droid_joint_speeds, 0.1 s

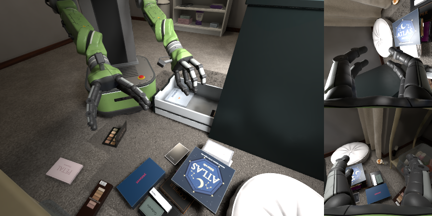R joints -18 17 4 59 160 20 -79, 715 -12 498, 87 20 -45, 23 -97 0, 126, tips 18 -74 147, 18 74 147, -18 74 147, -18 -74 147. L joints 2 -8 16 74 -13 -31 32, 621 252 463, 82 18 -54, -53 -12 -84, 47, tips 18 32 147, 18 -32 146, -18 -32 146, -18 32 146. Torso joints 421. Camera 1030 16 783, -71 20 -67, 28 96 -2

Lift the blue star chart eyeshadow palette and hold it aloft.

[-0.01, -0.02, 0.07, -0.04, -0.03, 0.03, 0.02, 0.00, 0.000, 0.000, 0.000, 0.000, 0.000, 0.000, 0.000, 0.000, 0.000, 0.000, 0.000, 0.000, 0.01, 0.05, -0.08, 0.06, 0.05, -0.04, -0.03, 0.62, 0.000, 0.000, 0.000, 0.000, 0.000, 0.000, 0.000, 0.000, 0.000, 0.000, 0.000, 0.000, -0.093]
